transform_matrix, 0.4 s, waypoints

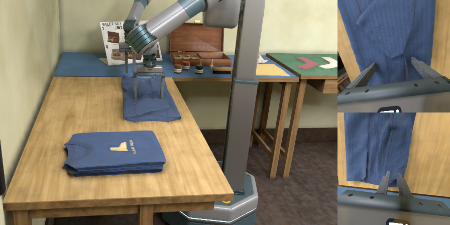R 530 -118 71, -1 0 -100, 97 23 -1, 27. L 380 146 16, 0 0 -100, 97 24 0, 126. Base. Camera 107 2086 710, 8 -93 -37, -99 -10 5
right matrix: -0.226 0.974 -0.009 0.530 0.974 0.226 -0.001 -0.118 0.001 -0.009 -1.000 0.071; gripper: 0.027
left matrix: -0.243 0.970 0.002 0.380 0.970 0.243 0.001 0.146 0.000 0.003 -1.000 0.016; gripper: 0.126
base: 0.000 0.000 0.000

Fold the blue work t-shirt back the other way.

right matrix: -0.245 0.970 0.000 0.544 0.970 0.245 0.004 -0.105 0.004 0.001 -1.000 0.015
left matrix: -0.244 0.970 0.003 0.380 0.970 0.244 0.002 0.146 0.001 0.004 -1.000 0.012
